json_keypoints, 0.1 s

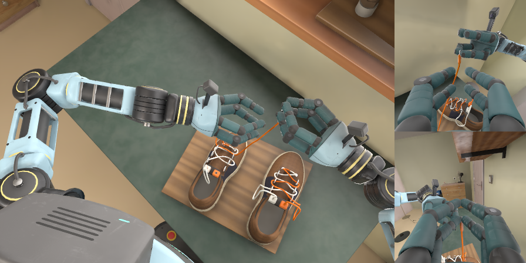R 449 -123 476, 26 96 2, 96 -26 -11, 0, tips 19 -5 130, 19 8 130, -19 10 131, -19 -6 132. L 423 -73 424, 37 -90 -22, -88 -42 22, 16, tips 19 16 131, 19 -16 132, -19 -16 131, -19 16 131. Base. Camera 149 -127 1025, 31 23 -92, 48 -88 -6
{"right": {"points": [417.2, -238.4, 474.2, 439.4, -120.1, 477.3, 458.5, -125.3, 475.0], "thumb": [18.7, -5.3, 130.4], "index": [18.6, 7.8, 130.4], "middle": [-18.6, 10.0, 131.4], "ring": [-18.6, -5.6, 131.6]}, "left": {"points": [378.3, 35.2, 449.5, 407.0, -80.6, 427.6, 438.6, -65.7, 419.5], "thumb": [18.7, 15.7, 131.5], "index": [18.6, -16.4, 131.6], "middle": [-18.6, -15.9, 130.9], "ring": [-18.6, 15.7, 130.9]}, "base": [0.0, 0.0, 0.000]}

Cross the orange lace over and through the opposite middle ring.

{"right": {"points": [417.1, -238.3, 474.1, 439.3, -120.0, 477.3, 458.4, -125.2, 475.1], "thumb": [18.7, -2.8, 129.4], "index": [18.6, 4.5, 129.0], "middle": [-18.6, 4.0, 129.2], "ring": [-18.6, 0.6, 129.0]}, "left": {"points": [388.0, 18.1, 454.5, 415.2, -96.1, 423.8, 446.9, -81.1, 416.9], "thumb": [18.5, 16.2, 131.8], "index": [18.6, -16.3, 131.6], "middle": [-18.6, -15.7, 130.1], "ring": [-18.6, 15.6, 130.9]}}
